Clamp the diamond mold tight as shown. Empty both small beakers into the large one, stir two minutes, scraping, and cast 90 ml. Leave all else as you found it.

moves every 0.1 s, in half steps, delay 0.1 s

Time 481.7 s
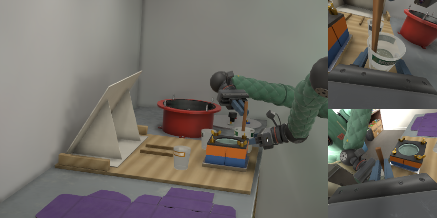C511 R585594742534538414407499463011e673596848 L581623750411532531533500594067e623539625

R551492548
R519494572
R492494576
R464496563
R447496540
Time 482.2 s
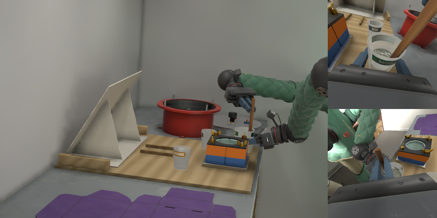C511 R590593756534536413407498463011e686592853 L581623750411532531533501594067e623539625

R438494503e435514481
R440494472
R463492444
R488494429
R522492426
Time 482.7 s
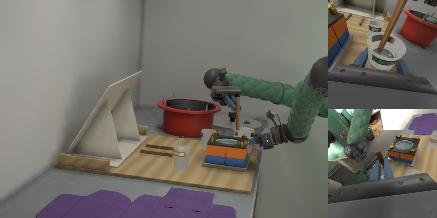C511 R577593752535537414407499462011e673595848 L581623749411532531533500594067e623539625

R550494434
R566494464
R572492498
R557492536
R535494565
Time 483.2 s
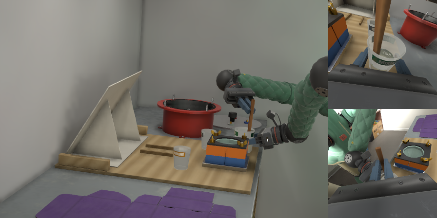C511 R590592743534537414407499463011e678594850 L581623750411532531533500594067e623539625

R502496575
R474494570
R450494549503498497500
R435494523
R439494482
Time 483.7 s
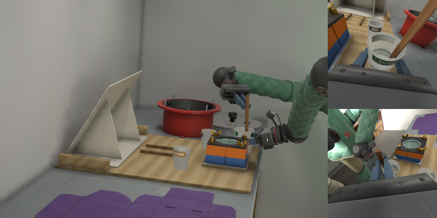C511 R585592759535537414407500463011e683593852 L581623749411532531533501594067e623539625

R453494451e433516477
R482494427e453508482
R511492421
R542492432
R562492449
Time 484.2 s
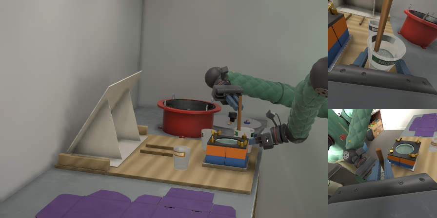C511 R579591746535538414407500462011e671595847 L581623749411532531533500594067e623539625

R572492487
R568494525
R544494560
R516494578
R479496567
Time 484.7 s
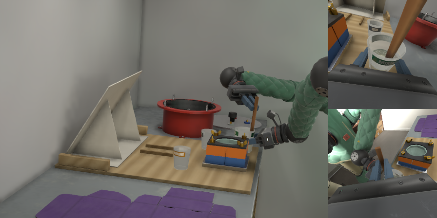C511 R593590749534537414407499463011e684592852 L581623750411532531533500594067e623539625

R455496543
R463496517
R484496504
hold
hold
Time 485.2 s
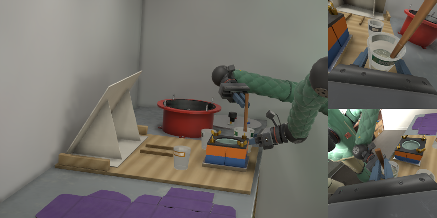C511 R586590757535537414407500462011e682593851 L581623750411532531533500594067e623539625

hold
hold
hold
hold
R503496497
